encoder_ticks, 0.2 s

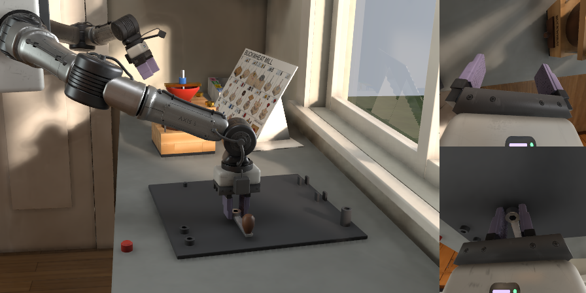R joints 68 75 -90 62 95 -69 -98, 447 -690 34, 0 0 -100, 100 -9 0, 25. L joints 66 51 -67 131 60 -83 49, 466 167 200, 44 -22 -87, -44 -90 1, 94. Torso joints 354. Base. Camera -19 -1810 563, 34 89 -30, 94 -35 2
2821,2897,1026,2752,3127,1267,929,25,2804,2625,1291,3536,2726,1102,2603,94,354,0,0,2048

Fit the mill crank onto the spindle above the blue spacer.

2846,2922,1037,2828,3099,1235,1021,0,2804,2626,1291,3536,2726,1102,2603,94,354,0,0,2048
